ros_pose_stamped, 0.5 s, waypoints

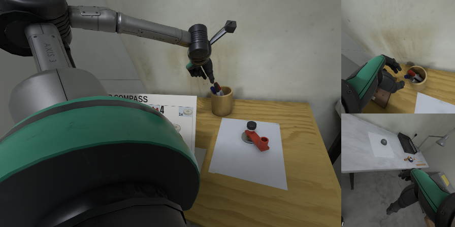R 409 -331 265, 0 0 -100, 100 0 0, 96, tips 15 -12 123, 21 106 124, 4 106 125, -13 107 122, -28 104 102. L 440 569 184, 34 2 -94, -13 -99 -7, 30, tips 15 -24 124, 24 -70 125, 6 -70 125, -10 -40 66, -21 -39 60. Base. Head 67 32. Camera 129 83 463, 21 78 -59, 90 -39 -20
right_pose: {position: {x: 0.4090, y: -0.3305, z: 0.2651}, orientation: {x: -0.707, y: -0.707, z: 0.000, w: 0.001}}
right_gripper: {position: 0.0960}
right_thumb: {thumb_x: 0.0149, thumb_y: -0.0120, thumb_z: 0.1231}
right_index: {index_x: 0.0211, index_y: 0.1056, index_z: 0.1242}
right_middle: {middle_x: 0.0039, middle_y: 0.1063, middle_z: 0.1253}
right_ring: {ring_x: -0.0125, ring_y: 0.1067, ring_z: 0.1216}
right_little: {little_x: -0.0282, little_y: 0.1044, little_z: 0.1022}
left_pose: {position: {x: 0.4398, y: 0.5690, z: 0.1842}, orientation: {x: -0.983, y: 0.070, z: -0.170, w: 0.024}}
left_gripper: {position: 0.0305}
left_thumb: {thumb_x: 0.0148, thumb_y: -0.0244, thumb_z: 0.1242}
left_index: {index_x: 0.0236, index_y: -0.0699, index_z: 0.1251}
left_middle: {middle_x: 0.0065, middle_y: -0.0697, middle_z: 0.1252}
left_ring: {ring_x: -0.0096, ring_y: -0.0400, ring_z: 0.0659}
left_little: {little_x: -0.0214, little_y: -0.0392, little_z: 0.0596}
base: {forward: 0.0000, left: 0.0000, turn_left: 0.000}
head: {pan: 1.175, tilt: 0.559}

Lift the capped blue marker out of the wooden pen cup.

right_pose: {position: {x: 0.4093, y: -0.3307, z: 0.2649}, orientation: {x: -0.707, y: -0.707, z: 0.000, w: 0.000}}
left_pose: {position: {x: 0.4486, y: 0.5822, z: 0.1552}, orientation: {x: -0.969, y: 0.145, z: -0.197, w: 0.026}}
left_gripper: {position: 0.0309}
left_thumb: {thumb_x: 0.0149, thumb_y: -0.0240, thumb_z: 0.1243}
left_index: {index_x: 0.0236, index_y: -0.0701, index_z: 0.1251}
left_middle: {middle_x: 0.0064, middle_y: -0.0699, middle_z: 0.1247}
left_ring: {ring_x: -0.0097, ring_y: -0.0395, ring_z: 0.0660}
left_little: {little_x: -0.0215, little_y: -0.0392, little_z: 0.0597}
